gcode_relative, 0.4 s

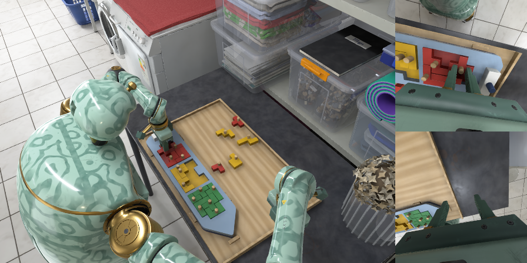R 489 -356 166, -1 0 -100, -7 -100 0, 60. L 373 180 57, 0 -1 -100, 1 100 -1, 20. Base. Camera 131 -606 1014, 30 60 -74, 85 -52 -7

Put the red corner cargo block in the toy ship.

T2 G91 G1 X5.4 Y-7.2 Z19.7 A0.2 B-0.1 C-0.5 S19.3
